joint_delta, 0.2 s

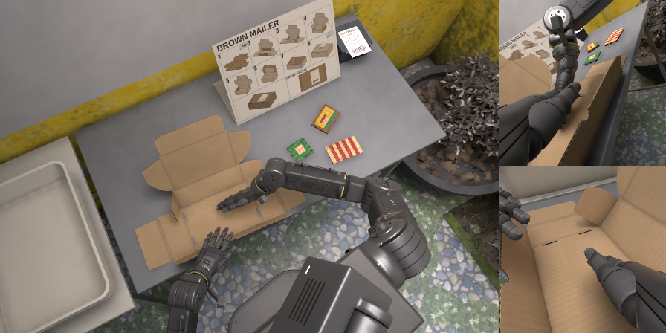R joints 18 35 -43 97 69 -61 14, 396 -69 810, -51 41 -76, 81 53 -26, 25, tips 47 87 62, 22 120 82, 4 129 85, -14 123 81, -33 103 72. L joints -5 37 -31 128 45 -57 -13, 327 65 859, -1 -20 -98, -55 82 -16, 25, tips 46 -87 62, 23 -120 81, 3 -129 85, -18 -123 80, -33 -103 71. Torso joints 780. Base. Camera 145 100 2050, 28 -22 -93, -62 -78 0

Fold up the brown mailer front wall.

R511489490471516471504499t500500500m500500500r489473519l500501499 L555478496490561451524501t501500500i501500500r503501502 T499 B500500500
